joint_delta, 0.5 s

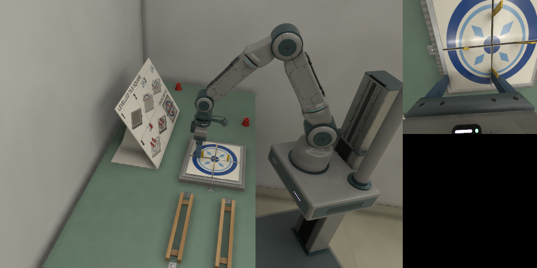R joints 24 27 2 116 0 37 1, 478 -164 40, 1 2 -100, 39 92 2, 99. Torso joints 498. Base. Camera 809 797 915, -25 -74 -62, -96 27 7

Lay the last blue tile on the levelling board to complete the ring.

R502502502500503498498511 B500500500
